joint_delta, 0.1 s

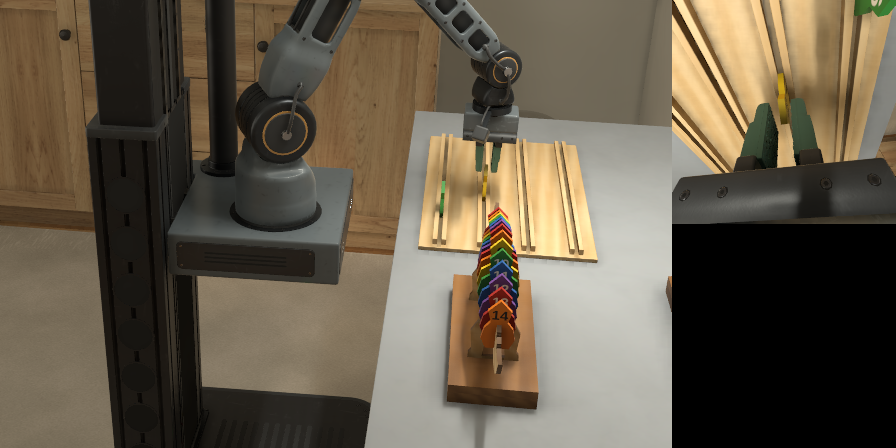R joints -24 20 116 0 44 116, 423 166 81, 0 1 -100, -100 3 0, 16. Torso joints 397. Base. Camera 299 -1675 888, -7 89 -46, 100 9 2

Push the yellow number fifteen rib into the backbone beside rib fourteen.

R500512504500483500499
